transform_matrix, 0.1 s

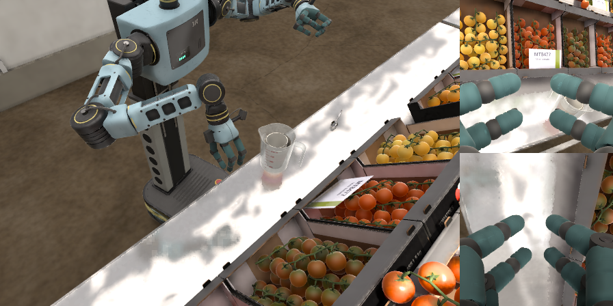R 491 -298 216, 35 -12 -93, 90 -22 37, 19, tips 19 -19 131, 19 17 132, -19 16 131, -19 -13 131. L 488 256 359, 73 -65 -21, -58 -76 30, 22, tips 19 18 108, 19 -20 108, -19 -20 108, -19 20 108. Camera 809 -788 907, -37 56 -75, 84 55 0
right matrix: 0.249 0.902 0.353 0.491 0.968 -0.221 -0.118 -0.298 -0.028 0.371 -0.928 0.216; gripper: 0.019; thumb: 0.019 -0.019 0.131; index: 0.019 0.017 0.132; middle: -0.019 0.016 0.131; ring: -0.019 -0.013 0.131
left matrix: 0.351 -0.582 0.734 0.488 0.100 -0.756 -0.647 0.256 0.931 0.300 -0.207 0.359; gripper: 0.022; thumb: 0.019 0.018 0.108; index: 0.019 -0.020 0.108; middle: -0.019 -0.020 0.108; ring: -0.019 0.020 0.108

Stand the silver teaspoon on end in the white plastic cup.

right matrix: 0.296 0.892 0.342 0.484 0.954 -0.260 -0.146 -0.328 -0.041 0.370 -0.928 0.217; thumb: 0.019 -0.018 0.131; index: 0.019 0.016 0.132; middle: -0.019 0.015 0.132
left matrix: 0.412 -0.422 0.807 0.502 0.217 -0.815 -0.537 0.263 0.885 0.397 -0.244 0.329; gripper: 0.017; thumb: 0.019 0.017 0.108; index: 0.019 -0.017 0.108; middle: -0.019 -0.017 0.108; ring: -0.019 0.017 0.108
